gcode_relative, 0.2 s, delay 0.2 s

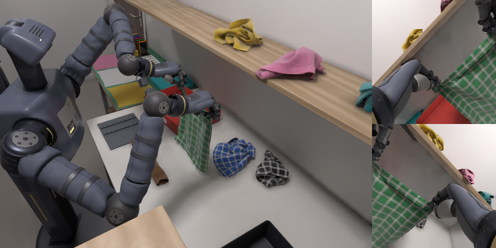R 624 -123 1117, 49 20 -85, 72 46 52, 0, tips 18 48 122, 18 58 126, 4 49 123, -13 48 121, -27 50 109. L 548 70 1119, 49 20 -85, -83 -16 -53, 0, tips 13 -43 125, 24 -46 124, 6 -50 126, -10 -43 56, -22 -42 51. Base. Camera 488 -759 1588, 7 78 -62, 100 -8 1

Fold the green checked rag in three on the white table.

T1 G91 G1 X6.2 Y2.6 Z-0.1
T2 G91 G1 X6.8 Y2.4 Z-0.1 A-0.2 B-0.1 C0.0 S0.1
